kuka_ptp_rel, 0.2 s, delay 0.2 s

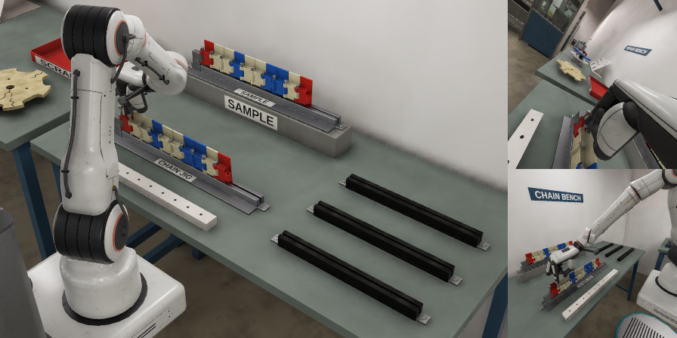R joints -28 17 115 77 45 -133, 510 432 122, 10 33 -94, 20 92 35, 0, tips 30 62 114, 25 67 176, 9 62 106, -14 57 94, -32 55 85. Torso joints 516. Base. Camera -471 -874 1097, 60 53 -60, 65 -76 -2

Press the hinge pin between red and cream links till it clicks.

PTP_REL {A1 0.05, A2 0.89, A3 0.08, A4 1.15, A5 0.08, A6 -1.58}
SET_index({index_x 0.0, index_y 1.4, index_z -0.3})
